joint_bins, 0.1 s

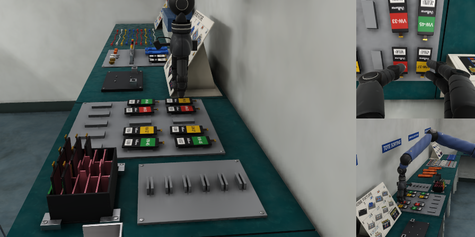R joints 111 11 -120 86 -64 23 88, 839 33 69, 0 2 -100, 23 97 2, 51, tips 0 -38 177, 15 36 178, -15 36 178. Torso joints 592. Camera 535 -1006 416, 25 89 -39, 96 -27 0

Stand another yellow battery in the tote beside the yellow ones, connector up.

127 126 128 124 128 128 126 85 128 128 128 128 128 128 128 128 128 128
